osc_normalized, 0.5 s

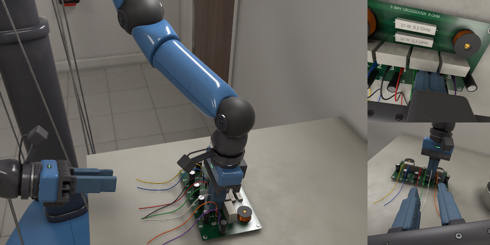R 518 113 988, 11 96 -27, 93 0 38, 30. L 561 326 879, -1 -13 -99, 99 -15 1, 5. Camera 1047 53 1502, -75 31 -59, 38 92 0

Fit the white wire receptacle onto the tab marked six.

[0.000, 0.000, 0.000, 0.000, 0.000, 0.000, 0.36, 0.018, 0.008, 0.079, 0.000, 0.000, 0.000, 1.00]
